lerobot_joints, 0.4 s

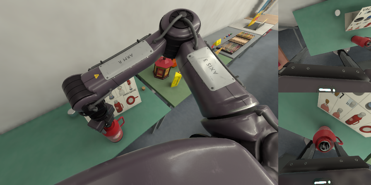R joints 110 -1 -103 109 -71 15 150, 325 77 211, 0 0 -100, 76 -65 0, 66. L joints 10 146 -8 101 -84 55 94, 339 475 470, 0 0 -100, 0 -100 0, 110. Torso joints 775. Base. Head -18 52. Camera 126 -20 679, 58 -19 -79, -31 -95 0
{"right_j1.pos": 110.4, "right_j2.pos": -0.8, "right_j3.pos": -102.6, "right_j4.pos": 108.6, "right_j5.pos": -71.2, "right_j6.pos": 15.1, "right_j7.pos": 149.9, "right_grip.pos": 60, "left_j1.pos": 10.1, "left_j2.pos": 146.2, "left_j3.pos": -8.4, "left_j4.pos": 100.5, "left_j5.pos": -84.2, "left_j6.pos": 55.2, "left_j7.pos": 93.7, "left_grip.pos": 100, "t1.pos": 775.2, "forward.pos": 0.0, "left.pos": 0.0, "turn_left.pos": 0.0, "pan.pos": -17.9, "tilt.pos": 52.0}

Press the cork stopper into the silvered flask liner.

{"right_j1.pos": 110.7, "right_j2.pos": -0.5, "right_j3.pos": -102.3, "right_j4.pos": 108.7, "right_j5.pos": -71.4, "right_j6.pos": 15.4, "right_j7.pos": 149.8, "right_grip.pos": 60, "left_j1.pos": 10.2, "left_j2.pos": 146.1, "left_j3.pos": -8.4, "left_j4.pos": 100.6, "left_j5.pos": -84.2, "left_j6.pos": 55.1, "left_j7.pos": 93.8, "left_grip.pos": 100, "t1.pos": 775.5, "forward.pos": 0.0, "left.pos": 0.0, "turn_left.pos": 0.0, "pan.pos": -17.8, "tilt.pos": 52.0}
